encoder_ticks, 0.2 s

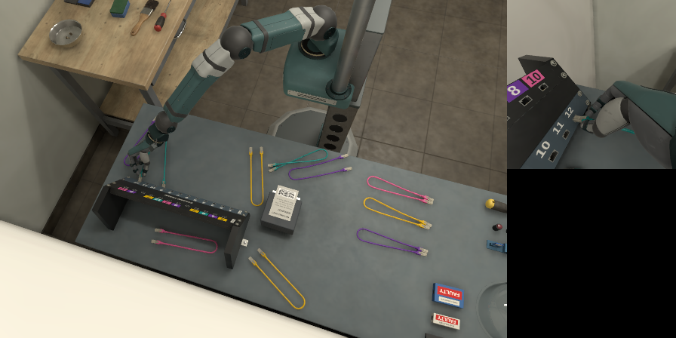R joints -49 66 63 2 62, 556 628 909, -13 66 -74, 99 7 -11, 2, tips 15 35 124, 16 58 125, 7 45 63. Torso joints 667. Base. Camera -45 936 2090, 16 -34 -93, -95 -30 -5
1490,2794,2765,2076,2753,2,15,35,124,16,58,125,7,45,63,667,0,0,2048

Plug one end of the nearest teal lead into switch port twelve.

1490,2803,2725,2137,2718,0,15,41,123,17,52,123,7,45,64,667,0,0,2048
